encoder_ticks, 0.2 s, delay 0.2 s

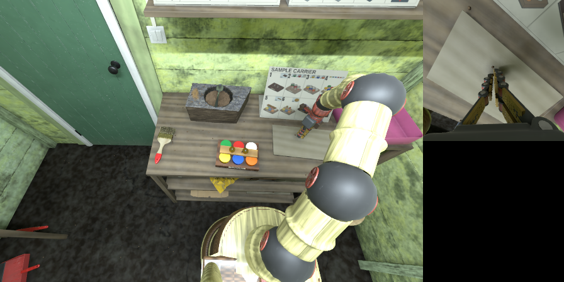R joints 27 35 30 75 0 40 117, 610 -301 844, 0 0 -100, 57 -82 0, 2. Torso joints 244. Base. Head 2 60. Camera 47 188 1720, 50 2 -87, 3 -100 0
2361,2446,2393,2898,2050,2498,3384,2,244,0,0,2048,2068,2726

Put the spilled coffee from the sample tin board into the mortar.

2341,2427,2387,2907,2057,2516,3379,6,245,0,0,2048,2068,2726
